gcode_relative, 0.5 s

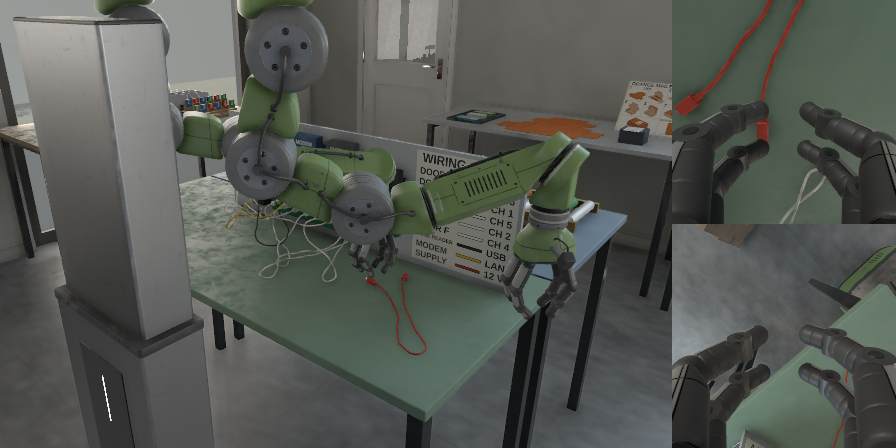R 353 -504 185, 0 0 -100, -72 70 0, 24, tips 19 -20 147, 18 20 147, -18 20 147, -18 -20 147. L 478 -65 67, -1 1 -100, -97 23 1, 24, tips 19 20 146, 18 -20 146, -18 -20 146, -18 20 146. Base. Camera -490 -784 665, 70 61 -37, 65 -76 0

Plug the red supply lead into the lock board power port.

T1 G91 G1 X0.0 Y0.2 Z0.1 A0.1 B0.0 C0.0 S24.1
T2 G91 G1 X15.5 Y-0.1 Z-6.7 A0.0 B0.0 C0.0 S24.2
